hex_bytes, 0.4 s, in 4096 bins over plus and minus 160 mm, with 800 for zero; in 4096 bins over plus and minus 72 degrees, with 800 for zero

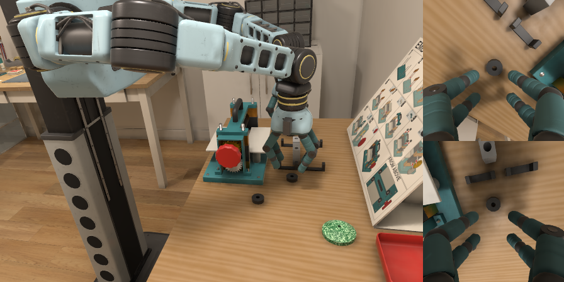R 140 391 617, -1 100 0, 91 1 -41, 39, tips 18 -28 131, 19 28 131, -19 28 131, -19 -28 131. L 188 412 887, -1 100 0, -90 -1 -44, 38, tips 18 27 131, 19 -27 131, -19 -27 131, -19 27 131. Base. Camera 1257, -5 46 89, 99 10 0

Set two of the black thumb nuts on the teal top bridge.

8037FE850800800800A61800800800800800800800800800800800800800800800800800800A8B800800800800800800800800800800800800800800800
